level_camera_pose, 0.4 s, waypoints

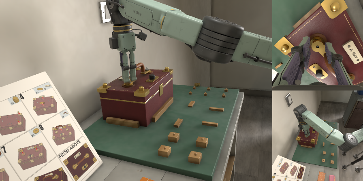R -52 240 839, 0 100 0, -42 0 91, 32. Camera 1223, -3 34 94, 100 8 0
R487560460500600500458500591032

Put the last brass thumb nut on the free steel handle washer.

R492549465500600500458500591040
